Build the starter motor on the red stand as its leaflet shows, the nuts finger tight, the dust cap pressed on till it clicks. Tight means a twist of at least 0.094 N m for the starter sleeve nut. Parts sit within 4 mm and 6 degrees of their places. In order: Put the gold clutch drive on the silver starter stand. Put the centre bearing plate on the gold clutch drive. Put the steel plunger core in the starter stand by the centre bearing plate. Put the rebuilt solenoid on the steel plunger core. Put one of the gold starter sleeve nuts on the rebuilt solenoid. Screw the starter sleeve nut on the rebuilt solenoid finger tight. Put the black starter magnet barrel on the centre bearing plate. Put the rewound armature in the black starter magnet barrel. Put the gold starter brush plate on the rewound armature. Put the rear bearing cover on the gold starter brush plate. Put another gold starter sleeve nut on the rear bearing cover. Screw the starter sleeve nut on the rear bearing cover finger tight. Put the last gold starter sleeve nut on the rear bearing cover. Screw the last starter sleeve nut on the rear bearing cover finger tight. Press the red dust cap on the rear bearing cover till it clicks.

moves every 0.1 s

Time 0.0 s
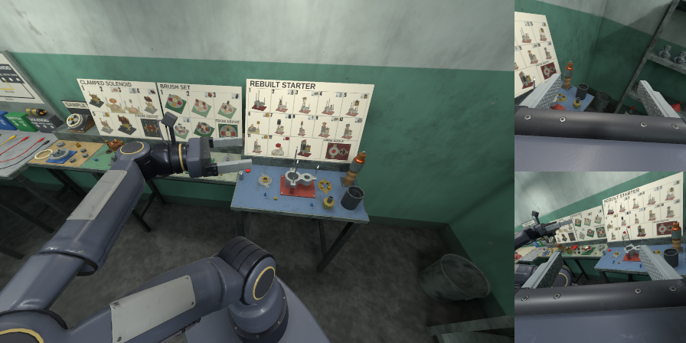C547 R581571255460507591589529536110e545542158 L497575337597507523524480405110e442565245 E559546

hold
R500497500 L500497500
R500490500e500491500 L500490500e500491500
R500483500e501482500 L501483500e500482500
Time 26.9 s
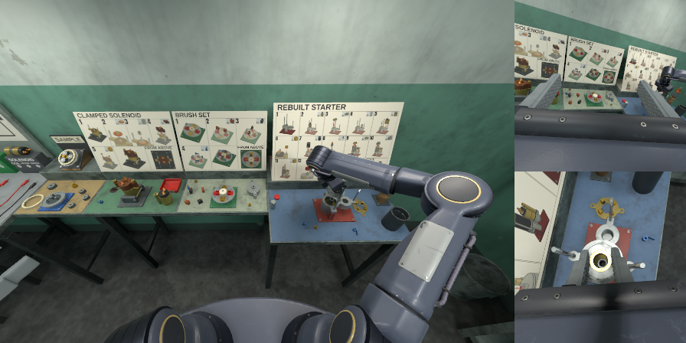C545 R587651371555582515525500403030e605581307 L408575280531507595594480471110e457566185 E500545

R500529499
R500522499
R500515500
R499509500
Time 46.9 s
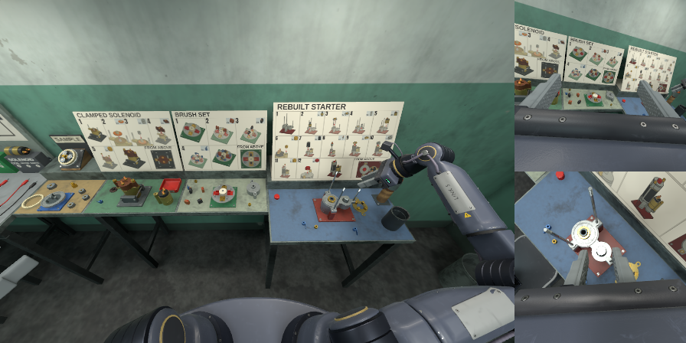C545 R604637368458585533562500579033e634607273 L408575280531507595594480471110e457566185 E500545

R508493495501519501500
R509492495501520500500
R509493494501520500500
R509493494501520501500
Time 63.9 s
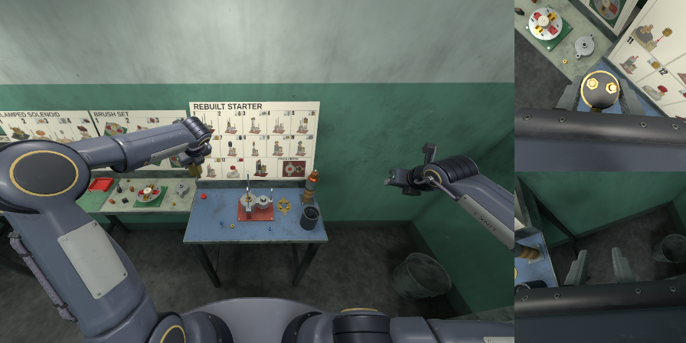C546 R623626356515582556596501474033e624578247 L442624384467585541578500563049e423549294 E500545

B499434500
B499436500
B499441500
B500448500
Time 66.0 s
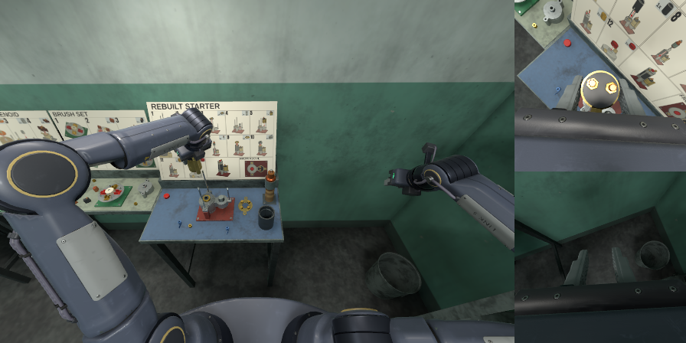C546 R623626356515582556596500474033e628578247 L443619383465585539575500566049e428548293 E500545

L510489497501482500500
L511492496500481500500
L512494496500481500500
L512495496500481500500
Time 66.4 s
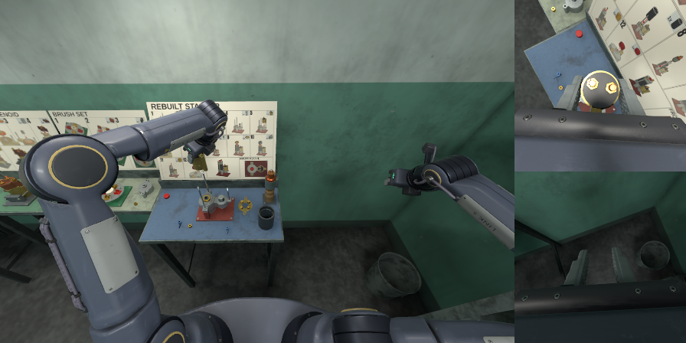C546 R623626356515582556596500474033e628578247 L448616382455585527552500586049e435550298 E500545

L512496496500482500500
L513497496500481500500
L513498496500481500500
L513498495500481500500
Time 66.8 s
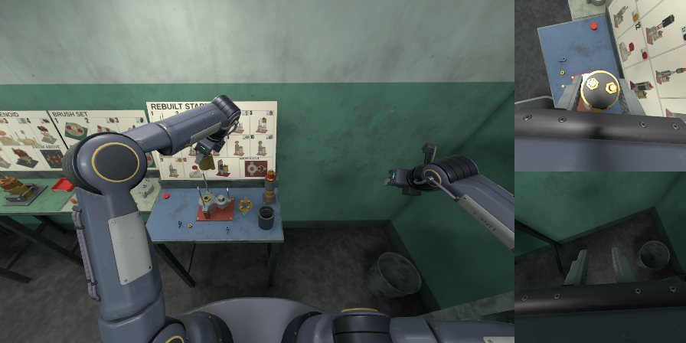C546 R623626356515582556596500474033e628578246 L453615381450585514527500596049e442553305 E500545

L513499495500482500500
L513500495501481500500
L512502496501481500500
L512506496500482500500
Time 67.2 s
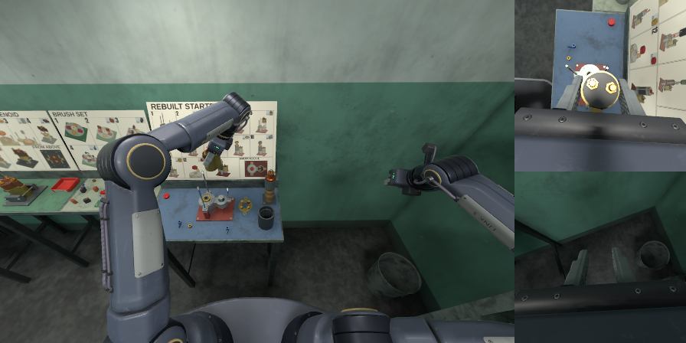C546 R623626356515582556596500474033e628578246 L459616379448585500500499600049e450557310 E500545

L509517496500485500500
L506527497500488500500
L502535498500493500500
L501537499
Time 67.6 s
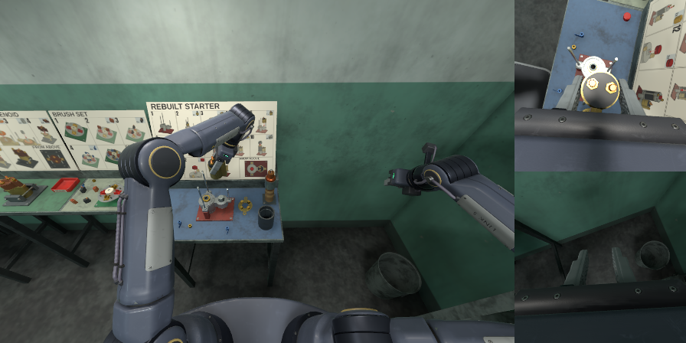C546 R623626356515582556596500474033e628578246 L461629379448585493486500599049e453563315 E500545

L499529498
L499517498
L499505499
hold
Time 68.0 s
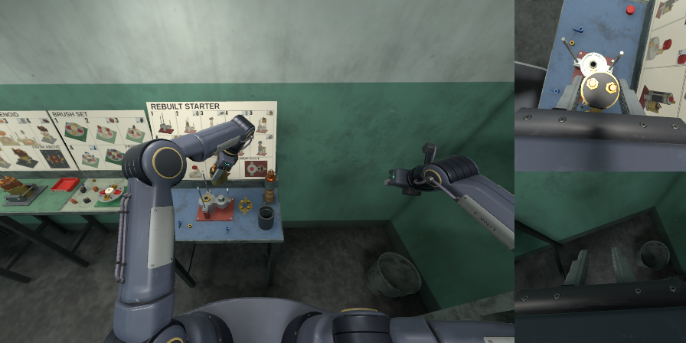C546 R623626356515582556596500474033e628578246 L461636379448585493486500599049e453565317 E500545

L500498499
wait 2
L500498495
L501499492
L502501488
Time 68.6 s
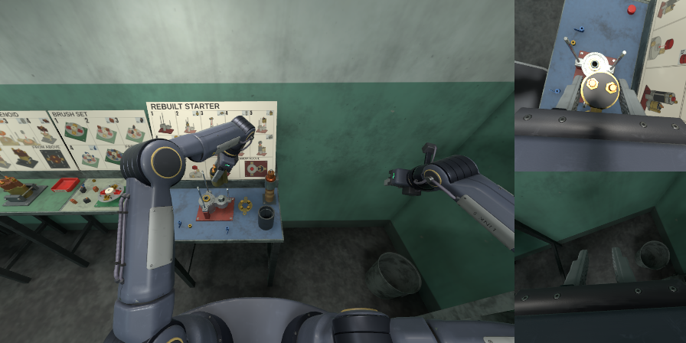C546 R623626356515582556596500474033e628578246 L462636378448585493486500599049e452564317 E500545

L502502486
L501504487
L501505491
L500505496
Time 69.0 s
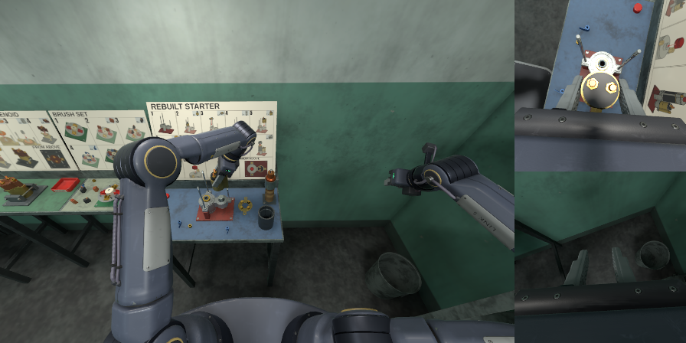C546 R623626356515582556596500474033e628578246 L463638373449585493486499599049e451563315 E500545

L499504498
L499504499
L499506499
L500511499
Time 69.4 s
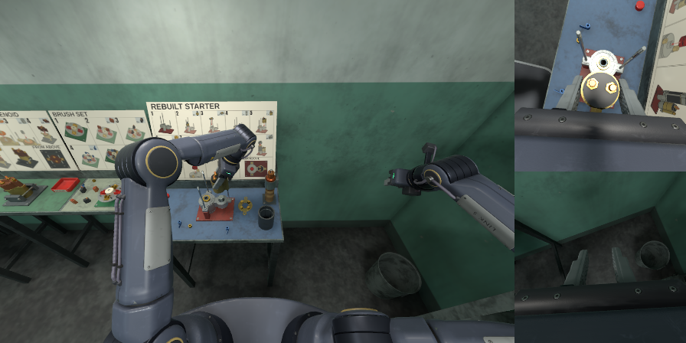C546 R623626356515582556596500474033e628578246 L463641373449585493486500599049e451563316 E500545

L499517499
L499522498
L499523499
L500519499
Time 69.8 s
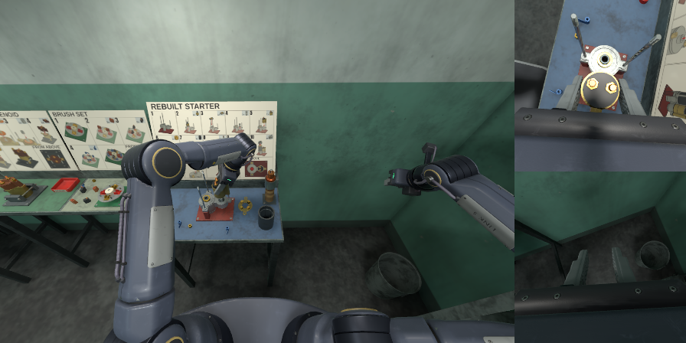C546 R623626356515582556596500474033e628578246 L462650373448585493486500599049e452567318 E500545

L500515499
L500509499
L499507498
L499508499
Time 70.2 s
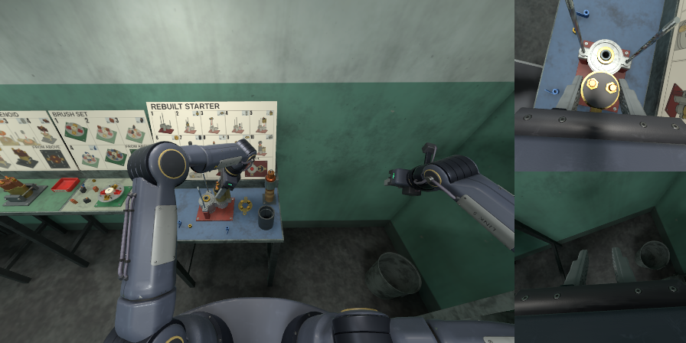C546 R623626356515582556596500474033e628578246 L463656373448585493486500599049e453569320 E500545

L499510499
L499508499
L500503499
L500500499
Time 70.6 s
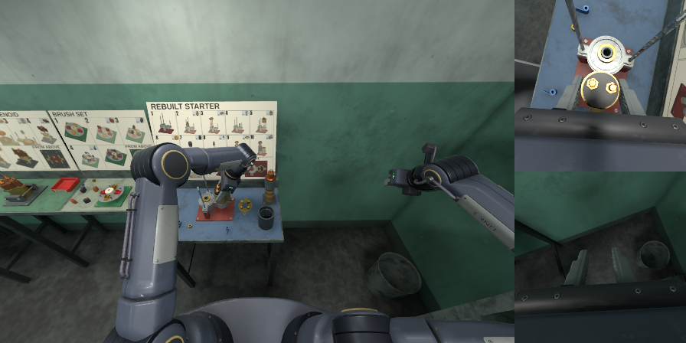C546 R623626356515582556596500474033e628578246 L463660373448585493486500599049e453571321 E500545

L500499499
hold
hold
L499500499500500500513
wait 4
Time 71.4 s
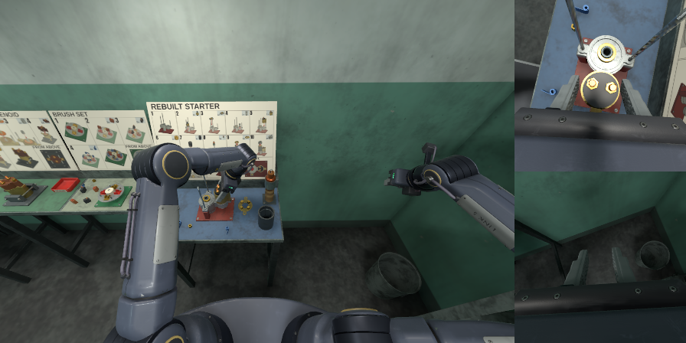C546 R623626356515582556596500474033e628578247 L463660373448585493486500599062e453571321 E500545

hold
hold
hold
L499489499
L499477499500500500474
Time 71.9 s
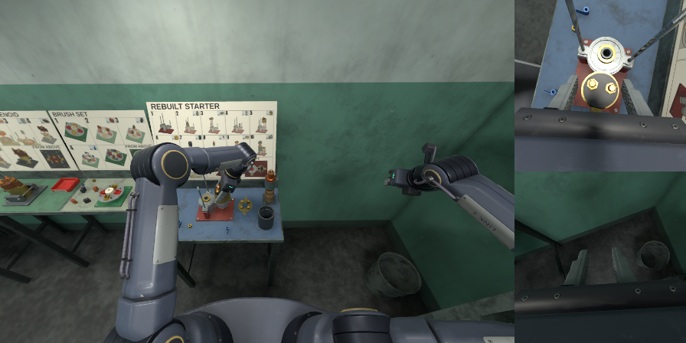C546 R623626356515582556596500474033e628578246 L463657373448585493486500599062e453570321 E500545

L499461499
L497451499500501500500
L487448499500503500500
L475450500500506500500
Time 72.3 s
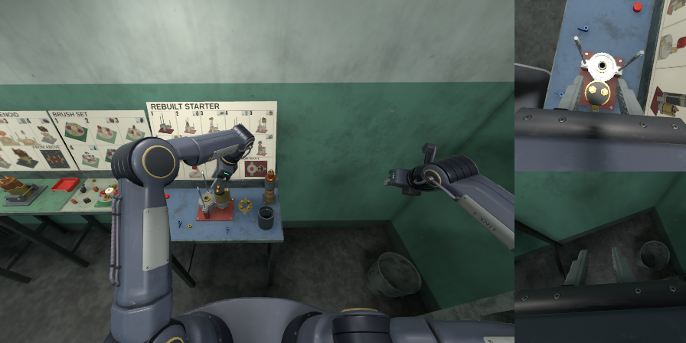C546 R623626356515582556596500474033e628578247 L459638373448585495489500599039e450563315 E500545

L461461501500510500500
L452471502500514501500
L446482502500515501500
L444488502500515501500
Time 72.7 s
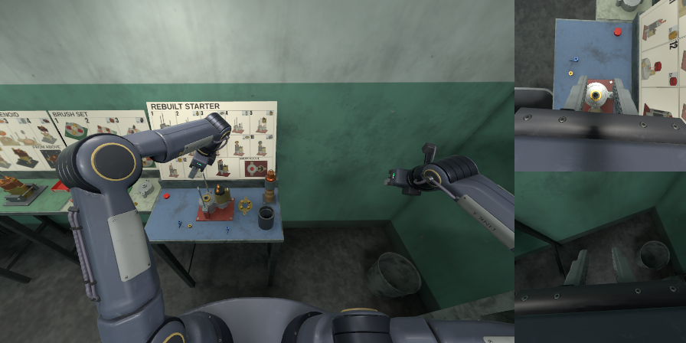C546 R623626356515582556596500474033e628578247 L440628374448585504508500600036e439555306 E500545

L444494502500515501500
L442497502500516501500
L444499502500516501500
L443501502500515501500
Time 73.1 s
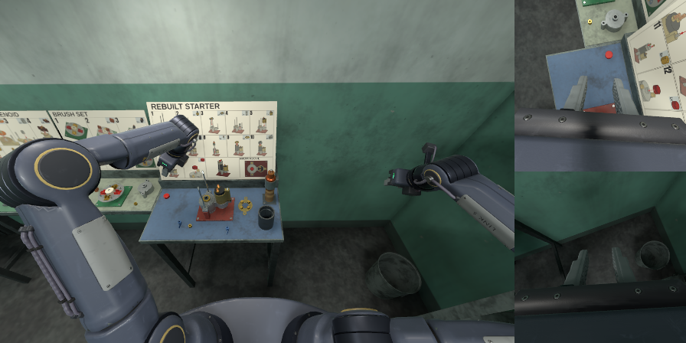C546 R623626356515582556596500474033e628578247 L417627376449584516530500595036e428551297 E500545

L444504502501515501500
L445507502501515501500
L445510502501516501500
L445513502501516500500
